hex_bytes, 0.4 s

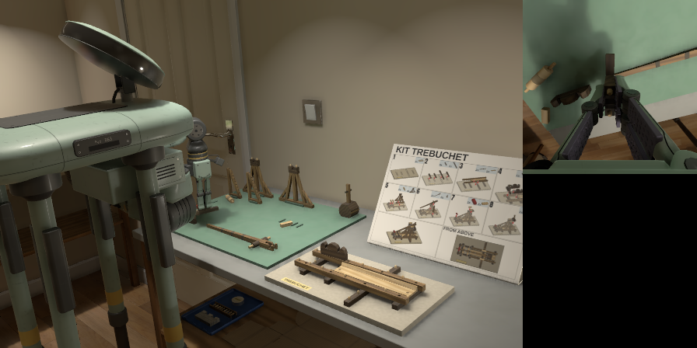R -236 541 1598, 0 100 0, 44 0 -90, 11. Base. Camera 1454, -2 28 96, 100 8 0

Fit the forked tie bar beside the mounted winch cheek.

A1FB737DB8047F8E27FF1800800800
